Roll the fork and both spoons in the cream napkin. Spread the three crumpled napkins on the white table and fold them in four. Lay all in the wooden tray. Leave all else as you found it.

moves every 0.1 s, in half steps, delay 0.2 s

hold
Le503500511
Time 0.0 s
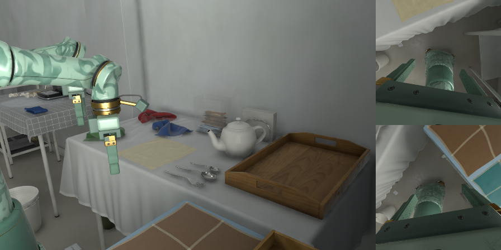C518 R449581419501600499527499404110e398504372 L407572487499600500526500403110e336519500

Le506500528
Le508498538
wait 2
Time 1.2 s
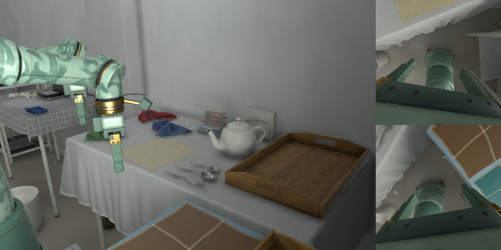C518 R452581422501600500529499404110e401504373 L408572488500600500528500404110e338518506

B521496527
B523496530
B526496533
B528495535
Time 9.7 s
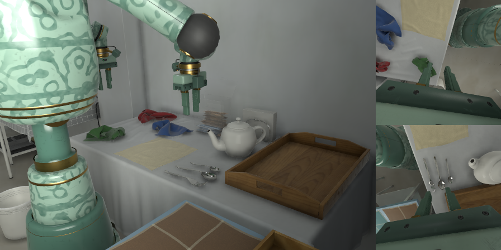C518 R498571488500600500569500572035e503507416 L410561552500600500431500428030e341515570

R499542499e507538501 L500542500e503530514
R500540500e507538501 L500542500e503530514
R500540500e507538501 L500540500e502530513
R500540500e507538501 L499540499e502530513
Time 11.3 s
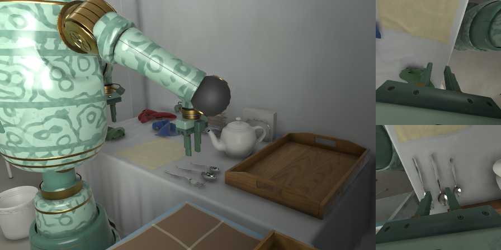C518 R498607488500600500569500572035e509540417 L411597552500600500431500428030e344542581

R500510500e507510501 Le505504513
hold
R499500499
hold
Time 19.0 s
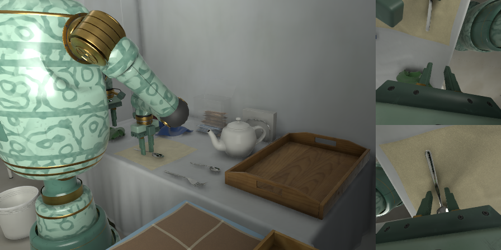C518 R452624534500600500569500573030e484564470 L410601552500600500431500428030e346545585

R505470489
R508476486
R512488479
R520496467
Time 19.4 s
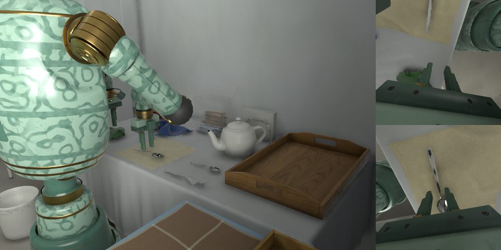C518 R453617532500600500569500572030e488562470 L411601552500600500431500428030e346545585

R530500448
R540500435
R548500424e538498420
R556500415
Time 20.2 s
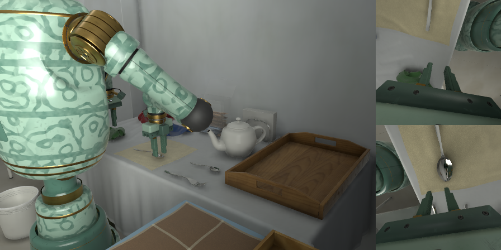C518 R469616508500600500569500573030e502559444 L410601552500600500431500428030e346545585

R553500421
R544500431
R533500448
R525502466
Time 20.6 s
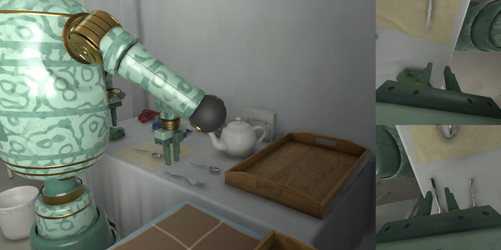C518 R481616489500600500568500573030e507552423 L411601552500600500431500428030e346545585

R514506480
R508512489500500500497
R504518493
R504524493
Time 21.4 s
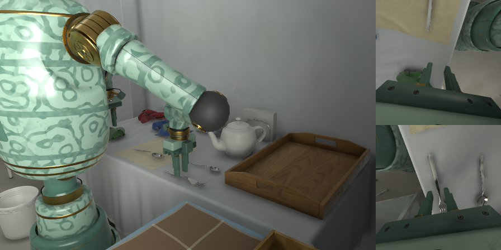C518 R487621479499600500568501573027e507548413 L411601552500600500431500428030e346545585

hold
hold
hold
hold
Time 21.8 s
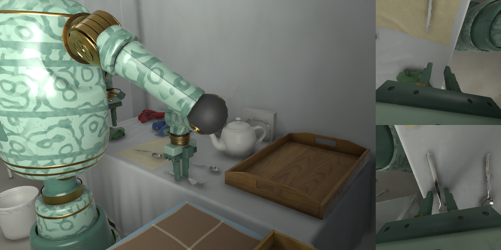C518 R488625479499600500568501573027e506550413 L411601552500600500431500428030e346545585

R500500500500500500496
hold
R500500500500500500496
hold
R500498500501500499496
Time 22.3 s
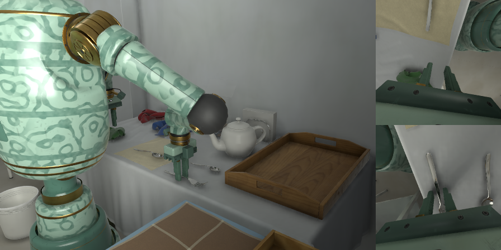C518 R488625479499600500568501573019e506550413 L411601552500600500431500428030e346545585

hold
R500500500500500500496
hold
R500500500500500500497
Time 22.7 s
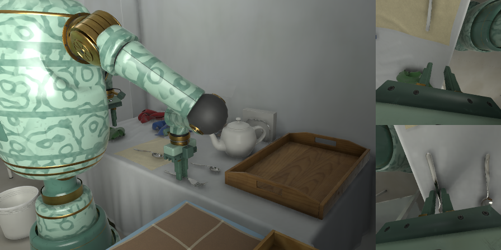C518 R488625479500600500568500573011e506550412 L411601552500600500431500428030e346545585

R499498499
R499498499500500500497
hold
hold
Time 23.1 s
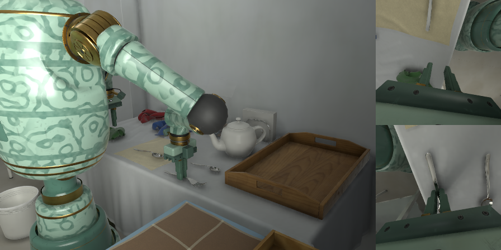C518 R488625479500600500568500573007e506550412 L411601552500600500431500428030e346545585

hold
R497490503
R494478506
R492466511
R489460514
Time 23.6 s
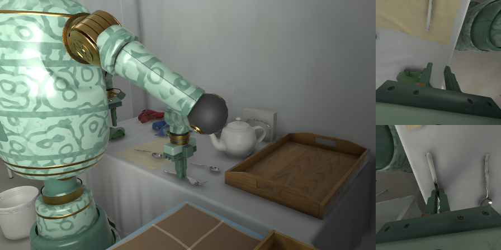C518 R487623479500600500568500573007e506549413 L411601552500600500431500428030e346545585

R486462520
R484470523
R479482530
R473492537
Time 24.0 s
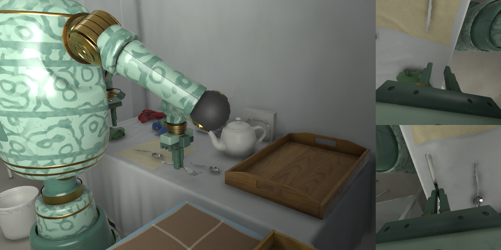C518 R485616483500600500568500573007e508548415 L411601552500600500431500428030e346545585

R467496552
R460496562
R455496573
R449496579e477532591
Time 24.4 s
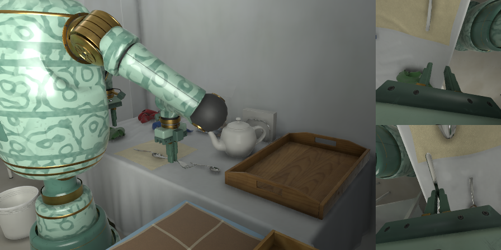C518 R479614492500600500568500573007e508552425 L411601552500600500431500428030e346545585

R448496583e470528595
R447496585500502500500e465520597
R448496583e462512591
R449496579
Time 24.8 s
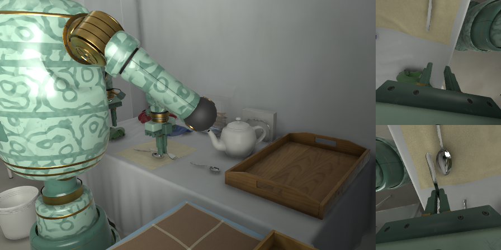C518 R468614510500600500568500573007e503558444 L411601552500600500431500428030e346545585

R455498570
R460498562
R467498546
R475498534
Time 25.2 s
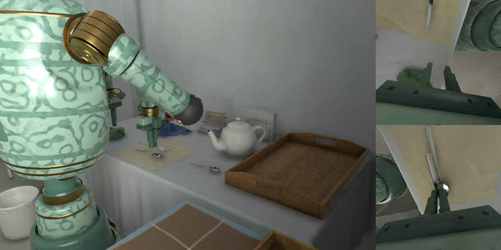C518 R458614526500600499569501573007e495560462 L411601552500600500431500428030e346545585

R482504522
R488512513
R489518509
R490522507
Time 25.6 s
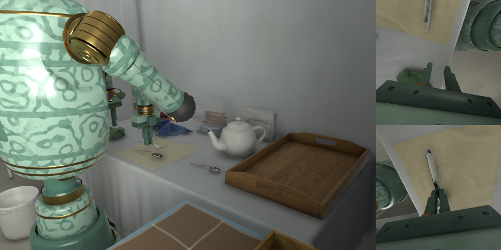C518 R453614533500600500569500573007e489560470 L411601552500600500431500428030e346545585

R493520504
R496514504
R497508500
R499502499
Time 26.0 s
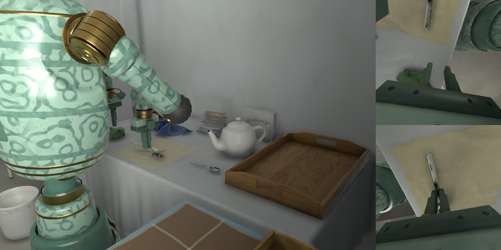C518 R452619534500600500569500573007e486562471 L410601552500600500431500428030e346545585

hold
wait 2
R500502500
R500504500
R500506500
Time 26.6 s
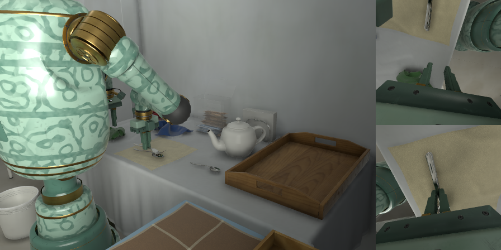C518 R451619535500600500569500573007e486562471 L410601552500600500431500428030e346545585

R500508500
R497508500
R497506500
R500502500
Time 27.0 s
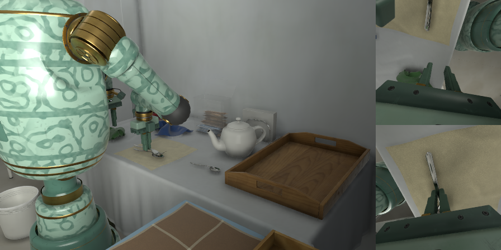C518 R452621535500600500569500573007e485563471 L410601552500600500431500428030e346545585

hold
hold
R501500499500502500523
hold
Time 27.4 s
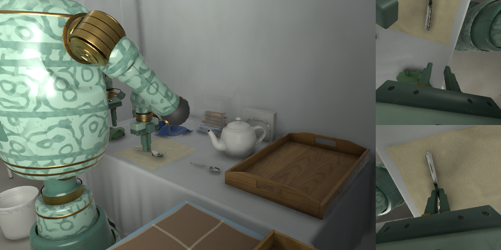C518 R451622535500600500569500573007e485563471 L411601552500600500431500428030e346545585

hold
hold
hold
hold
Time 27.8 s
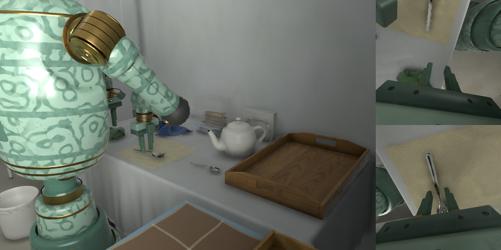C518 R451622535500600500569500572030e485563471 L411601552500600500431500428030e346545585

R500490500
R501480499
R504470496
R503464494
R506464494
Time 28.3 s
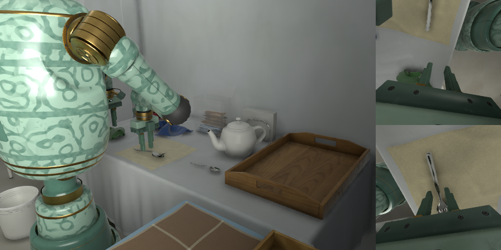C518 R452619535500600500569500572030e486562471 L410601552500600500431500428030e346545585

R508470491
R512482487
R518494481e514504477
R532500470501498501500
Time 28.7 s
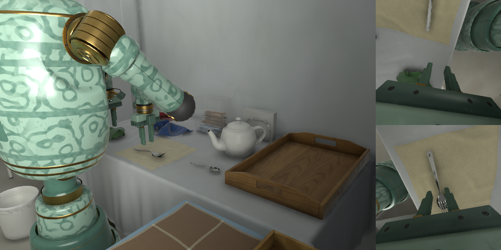C518 R453612533500600500569500572030e489560471 L410601552500600500431500428030e346545585

R544502459504498504500
R557500449506500506500
R564502439504500507500
R572502433506500508500
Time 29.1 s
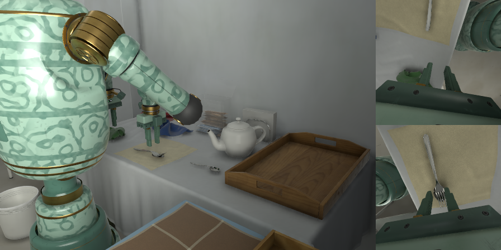C518 R461612526498600502569500573030e494560463 L410601552500600500431500428030e346545585

R575502430507500507500
R576502429507500507500
R578502430507498507500
R575502433506498508500
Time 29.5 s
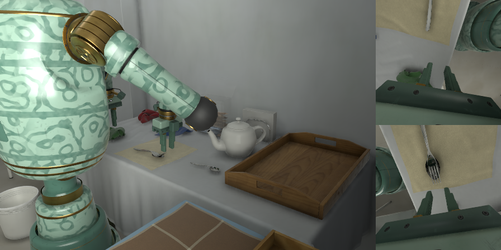C518 R476612512493599507569500573030e504558443 L411601552500600500431500428030e346545585

R569502439506500508500
R561502448507500507500
R550504456506500506500
R540504469504500504500
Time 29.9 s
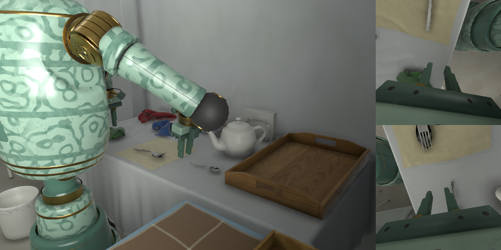C518 R492613498487598512568500573030e508551422 L411601552500600500431500428030e346545585

R532504481504500504500
R531506494503498503500e497500489
R531508505503498503500
R533512512
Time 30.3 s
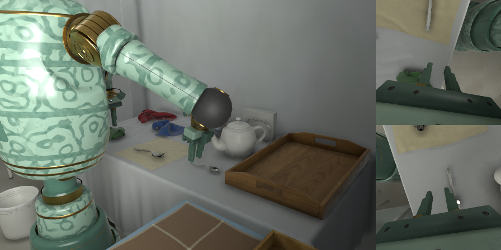C518 R500614492483597516568500573030e509546413 L411601552500600500431500428030e346545585

R533514515501500501500
R526516514
R517516511503500500500
R509518508
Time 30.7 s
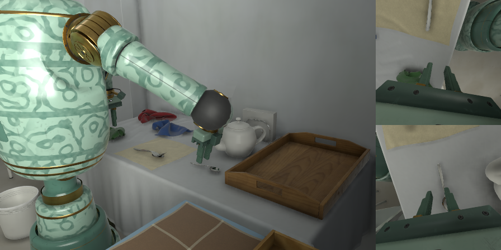C518 R507616495481597517567500574030e508548415 L411601552500600500431500428030e346545585

R506520506500500500497
R503522503
R503522503
R501516501
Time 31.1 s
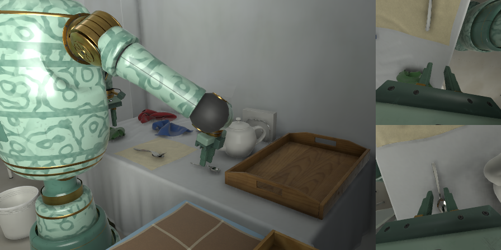C518 R509621496481597517567500574027e508550418 L411601552500600500431500428030e346545585

R500510500
R500506500
R500502500
hold
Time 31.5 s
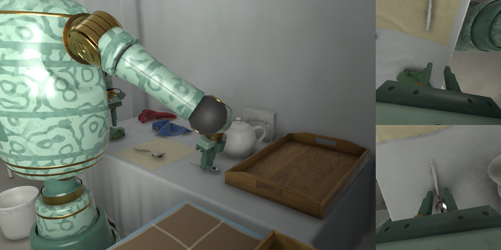C518 R509624497481597517567500574027e507552419 L411601552500600500431500428030e346545585

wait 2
R500500500501500499496
hold
R499498499500500500496
hold
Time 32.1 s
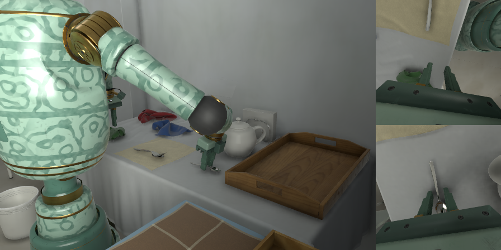C518 R510624497481597518567499574023e507552419 L411601552500600500431500428030e346545585

R500498500500500500496
R500500500
R500500500500500500496
hold
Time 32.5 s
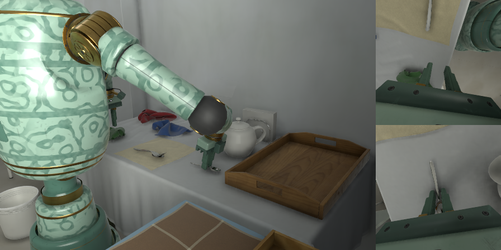C518 R510624497481597518567499574015e507552419 L411601552500600500431500428030e346545585

R500498500500500500497
hold
R499500499500500500497
hold
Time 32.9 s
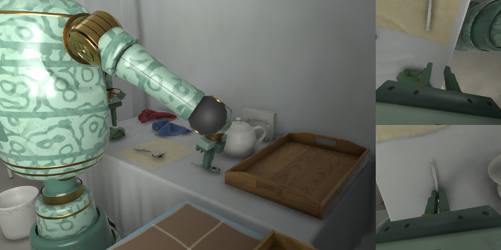C518 R510624497481597518567499574006e507552419 L411601552500600500431500428030e346545585

hold
hold
R496494496
R491488492500500500505
R486480486
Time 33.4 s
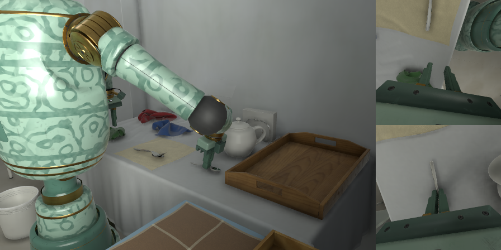C518 R510624497481597518567499574004e507552419 L411601552500600500431500428030e346545585

R481474482
R480470481
R478468482
R480474483
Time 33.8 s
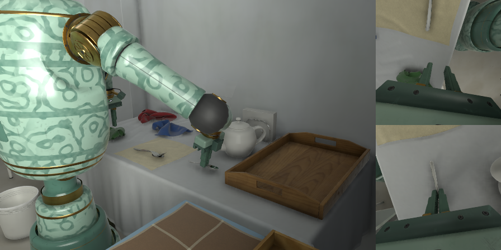C518 R507620494482597518567499574005e507550415 L411601552500600500431500428030e346545585

R483480489
R482486499
R475490512
R460494528
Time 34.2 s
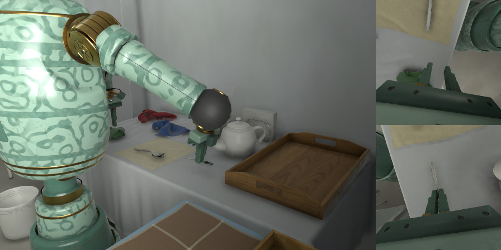C518 R503615491482597518567499574005e508546411 L411601552500600500431500428030e346545585

R449494539
R435494551
R426494560499502501500
R422494567
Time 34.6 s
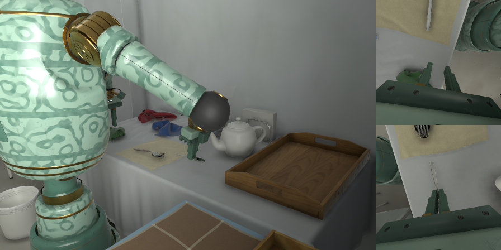C518 R495614496481597518567499574005e508549415 L411601552500600500431500428030e346545585

R419496570
R419496570
R422494567
R429494562e466528573
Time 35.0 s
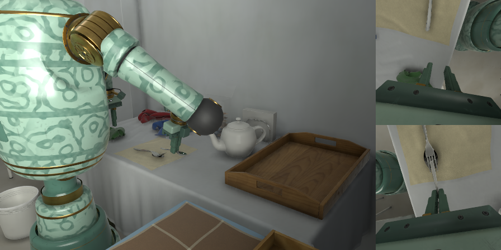C518 R479613510481597517568500573005e505557430 L411601552500600500431500428030e346545585

R438496557500502500500
R449498545
R463500533
R474504522
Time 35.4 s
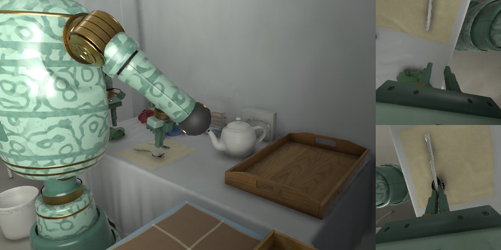C518 R464612523481597517568501573005e498562446 L411601552500600500431500428030e346545585

R481508515
R486514512
R490518510
R490516507
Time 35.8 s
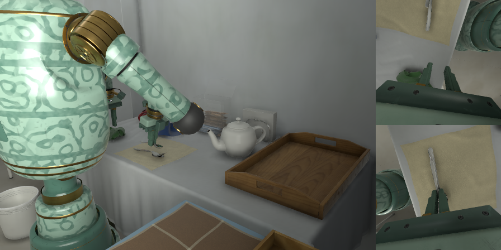C518 R457613529481597517569501573005e495564453 L411601552500600500431500428030e346545585

R493512504
hold
R500502500
hold
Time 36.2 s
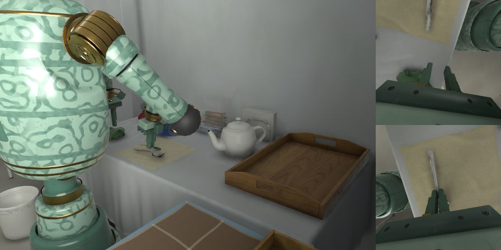C518 R455617531481597517569500573005e492565455 L410601552500600500431500428030e346545585

hold
R499502499
R500504497
R501508499
R501510499
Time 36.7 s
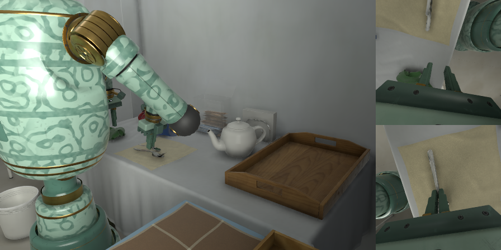C518 R455617531481597517569500573005e492566455 L410601552500600500431500428030e346545585

R501508499
R501506499
hold
hold
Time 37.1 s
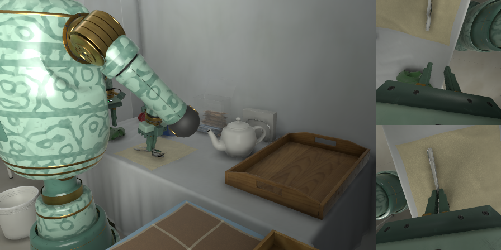C518 R456619531481597517569500573005e492566454 L411601552500600500431500428030e346545585

hold
R500500500500500500520
hold
hold
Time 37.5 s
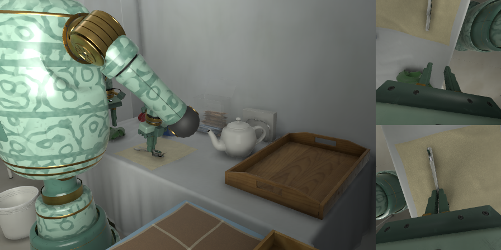C518 R456620531481597517569500573005e492566454 L411601552500600500431500428030e346545585

hold
hold
hold
hold
